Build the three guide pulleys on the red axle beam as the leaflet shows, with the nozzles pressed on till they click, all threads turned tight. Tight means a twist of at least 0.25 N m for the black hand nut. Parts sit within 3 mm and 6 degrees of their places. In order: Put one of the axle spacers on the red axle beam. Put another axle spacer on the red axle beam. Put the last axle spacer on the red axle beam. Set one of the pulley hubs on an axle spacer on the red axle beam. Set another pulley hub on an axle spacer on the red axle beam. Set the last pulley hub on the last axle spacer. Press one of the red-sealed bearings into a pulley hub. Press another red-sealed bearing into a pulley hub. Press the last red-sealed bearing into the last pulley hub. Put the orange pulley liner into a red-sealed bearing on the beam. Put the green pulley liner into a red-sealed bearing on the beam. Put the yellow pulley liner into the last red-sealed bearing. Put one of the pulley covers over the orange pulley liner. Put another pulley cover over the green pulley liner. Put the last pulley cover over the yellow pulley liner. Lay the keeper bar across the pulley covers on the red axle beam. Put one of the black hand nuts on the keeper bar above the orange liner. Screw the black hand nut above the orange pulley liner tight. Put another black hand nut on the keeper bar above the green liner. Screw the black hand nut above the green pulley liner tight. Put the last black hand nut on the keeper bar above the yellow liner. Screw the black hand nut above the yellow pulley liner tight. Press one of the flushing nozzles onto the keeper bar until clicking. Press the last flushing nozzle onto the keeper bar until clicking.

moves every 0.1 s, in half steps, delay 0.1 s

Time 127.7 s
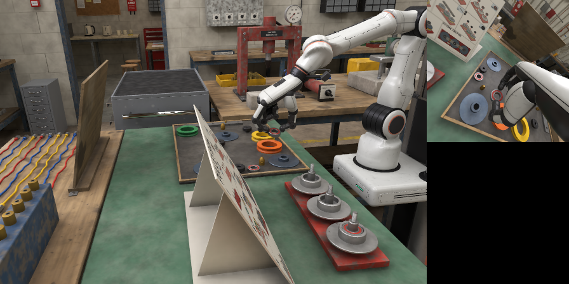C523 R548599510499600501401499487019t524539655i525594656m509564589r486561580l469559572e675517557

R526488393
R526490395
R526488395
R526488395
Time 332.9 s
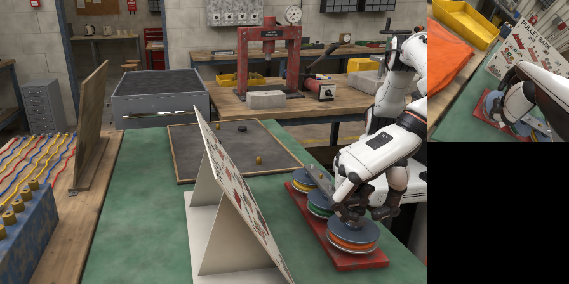C523 R573601388500600500401500487013t524542653i525591655m509562604r486557593l469556584e638535496

R504498516
R508498538l500500501
R503496561
R492496581
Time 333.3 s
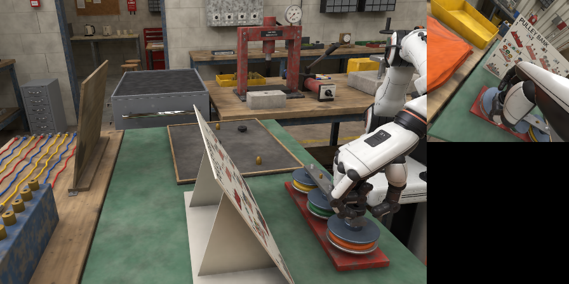C523 R574601393500600500401500487018t524539654i524596657m509562606r486557594l470555585e639532500

R486500573i500495499
R483498539
R484498489
R493500444
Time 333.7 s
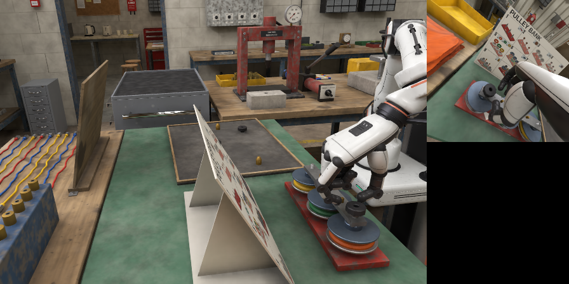C523 R571600404500600499401500487018t524539655i524594657m509562606r486557594l470556585e641525511

R507500425
R516500430t503504500
R519500464t503506499
R520498512
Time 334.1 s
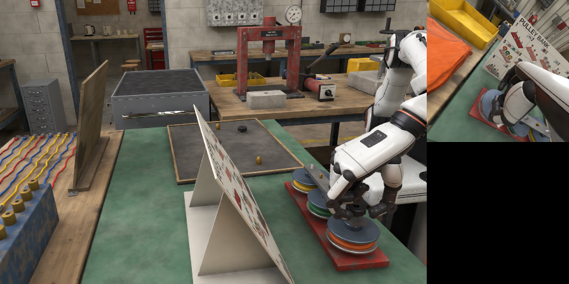C523 R573601390500600501401500487018t524538655i524594657m509562606r486557594l470556585e638533498

R509494555t500501500i500501500
R496496580t499499500
R484500577i500496498
R481498546i501494498
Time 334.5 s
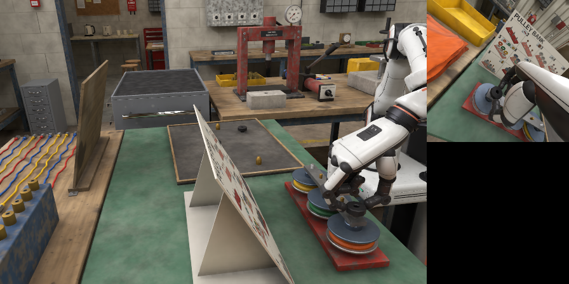C523 R573601402500600500401500487018t524540655i524597657m509562606r486557594l470556585e641527506

R484498498i500498500
R491500450
R506500427
R517500426t503503500
